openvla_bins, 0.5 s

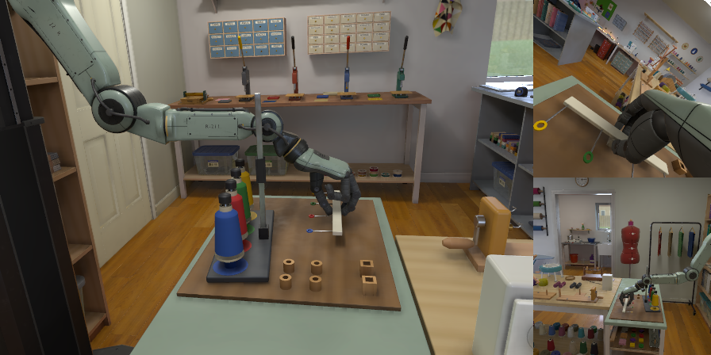R 170 73 933, 20 94 28, 97 -14 -21, 17, tips 20 38 149, 30 74 150, 8 74 150, -14 49 75. Camera 1282, -4 -95 -31

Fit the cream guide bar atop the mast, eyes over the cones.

127 116 124 128 128 128 4 128 128 128 128 128 128 128 128 128 128 129 125
